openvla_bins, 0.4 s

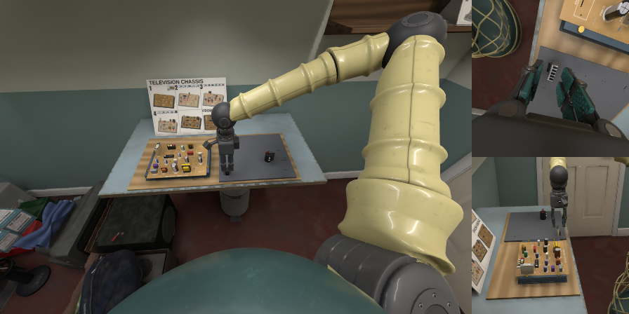R -37 27 720, 0 70 72, -7 -71 70, 35. Camera 627, 0 -70 -72

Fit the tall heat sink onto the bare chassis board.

126 149 151 128 128 128 71
